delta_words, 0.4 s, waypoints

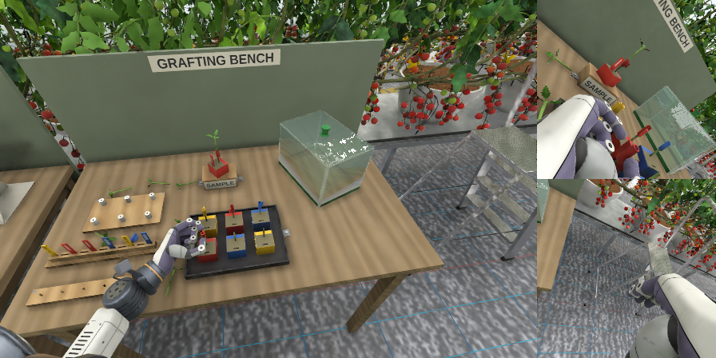R 588 253 118, 0 100 0, 26 0 97, 96, tips 15 -12 123, 21 106 124, 4 106 125, -13 107 122, -28 104 102. L -166 570 366, 94 4 33, 33 2 -94, 14, tips 17 -26 108, 17 -66 108, 7 -44 67, -10 -41 60, -22 -41 55. Base. Head 15 45. Camera 664, 0 71 71, 100 0 0

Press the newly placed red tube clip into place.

R right 0 L up 4 open 2t500501499i500498500m500500506r500500503l500500503 B500499500
